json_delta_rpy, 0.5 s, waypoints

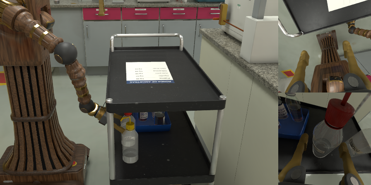R 529 -316 602, 86 -10 -50, -12 -99 0, 92. L 430 -24 1104, 0 0 -100, 0 -100 0, 100. Camera 508 -1514 1324, 7 91 -41, 100 -7 0

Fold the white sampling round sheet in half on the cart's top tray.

{"right": {"position": {"x": -110.9, "y": 18.6, "z": 54.1}, "rotation": {"roll": 0.2, "pitch": 2.2, "yaw": 0.5}}, "left": {"position": {"x": -0.2, "y": -0.1, "z": 0.0}, "rotation": {"roll": 0.0, "pitch": -0.1, "yaw": 0.0}}}
